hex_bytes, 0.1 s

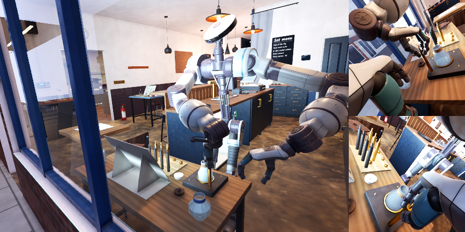R 151 453 852, 0 100 5, 11 -5 99, 6, tips 22 44 152, 34 70 155, 9 71 154. L 313 446 709, -26 96 6, 95 26 -19, 68, tips 21 -14 153, 34 -102 155, 9 -102 154. Base. Camera 1338, -1 22 98, 100 6 0

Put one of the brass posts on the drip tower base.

8027FD81A800800800FFF8008008008008008008008008008008008008008008006DE800800800800800800800800800800800800
